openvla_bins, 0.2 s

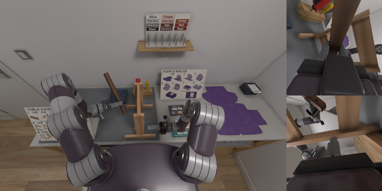R 42 229 779, -100 3 -2, 0 60 80, 0. L -171 58 793, 81 -20 54, 53 -11 -84, 35. Base. Head -1 53. Camera 925, 0 -60 -80

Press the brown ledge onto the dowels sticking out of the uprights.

128 128 128 128 128 128 0 142 142 113 103 167 129 1 128 128 128 128 128
